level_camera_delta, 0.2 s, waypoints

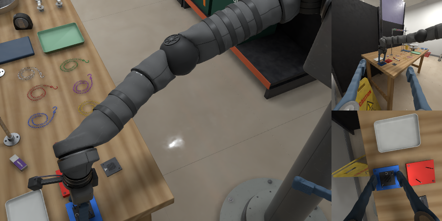R -229 825 346, -17 98 -8, -43 0 90, 62. L 256 610 251, -95 8 31, 32 16 93, 124. Camera 867, 0 77 64, 100 0 0

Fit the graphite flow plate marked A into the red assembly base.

R507461520500500500500 L500500500
